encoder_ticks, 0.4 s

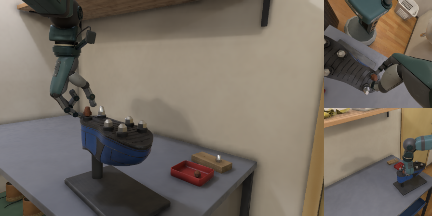R joints -61 16 83 77 -125, 340 424 215, 63 10 -77, -77 -4 -63, 16, tips 15 26 124, 15 68 125, 7 44 67. Torso joints 468. Base. Camera 209 -186 328, 51 84 -17, 86 -51 4
1359,2227,2995,2926,630,16,15,26,124,15,68,125,7,44,67,468,0,0,2048

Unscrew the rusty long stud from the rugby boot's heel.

1366,2193,3046,2777,1145,14,15,26,124,15,67,125,7,43,72,468,0,0,2048
